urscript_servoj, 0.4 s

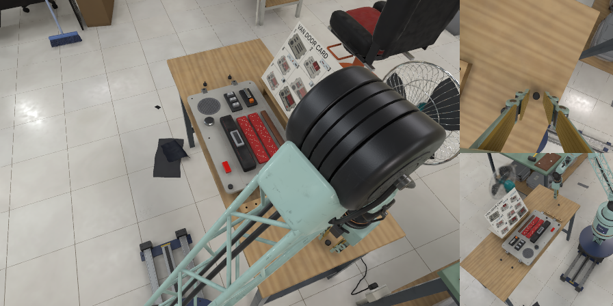R joints 81 32 123 0 26 -6, 128 -616 43, 0 0 -100, -97 -26 0, 39. Torso joints 30. Base. Camera -38 -177 1036, 53 -21 -82, -36 -93 0
servoj([1.4129, 0.5564, 2.1389, 0.0030, 0.4501, -0.1083])
rq_move(198)
set_torso([0.030])
set_base([0.000, 0.000, 0.0000])

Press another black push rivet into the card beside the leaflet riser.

rq_move(243)
set_base([0.000, 0.000, -0.0001])
